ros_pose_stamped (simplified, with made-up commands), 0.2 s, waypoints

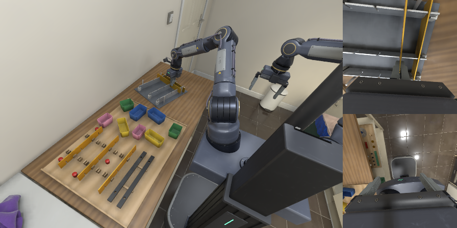R 305 52 283, 0 0 -100, 0 -100 0, 110. L 400 567 57, 0 0 -100, 95 -30 0, 2. Base. Camera -503 248 695, 68 21 -70, 43 -89 15
right_pose: {position: {x: 0.3047, y: 0.0521, z: 0.2835}, orientation: {x: 1.000, y: 0.000, z: -0.001, w: 0.001}}
right_gripper: {position: 0.1100}
left_pose: {position: {x: 0.3999, y: 0.5668, z: 0.0568}, orientation: {x: -0.807, y: -0.590, z: -0.001, w: 0.001}}
left_gripper: {position: 0.0021}
base: {forward: 0.0000, left: 0.0000, turn_left: 0.000}

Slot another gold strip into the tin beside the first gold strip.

right_pose: {position: {x: 0.3042, y: 0.0522, z: 0.2836}, orientation: {x: 1.000, y: 0.000, z: 0.000, w: 0.000}}
left_pose: {position: {x: 0.3999, y: 0.5666, z: 0.0394}, orientation: {x: -0.806, y: -0.592, z: 0.000, w: -0.002}}
left_gripper: {position: 0.0001}
base: {forward: -0.0002, left: 0.0001, turn_left: -0.001}
